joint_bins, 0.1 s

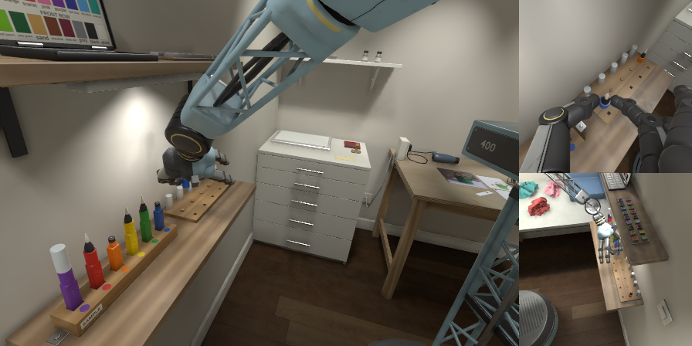R joints -37 73 -55 97 24 18 148, 820 -189 127, 25 -66 -71, -91 -41 5, 16, tips 0 -22 175, 30 116 164, 0 18 178, -30 115 164. Torso joints 694. Base. Camera 643 451 443, -3 -91 -41, -100 0 7

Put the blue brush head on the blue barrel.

124 132 124 118 126 144 141 3 128 128 128 128 128 128 128 128 128 128 128 128 128 128 128 128
